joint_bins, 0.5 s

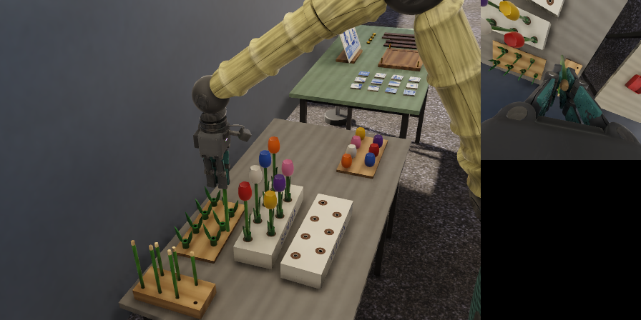R joints 155 2 -22 104 10 -52 -9, 685 -423 366, 1 0 -100, 31 95 1, 8. Torso joints 617. Base. Camera 619 574 1043, 1 -85 -53, -100 3 -5

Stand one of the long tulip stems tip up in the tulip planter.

154 141 100 148 112 128 105 0 128 128 128 128
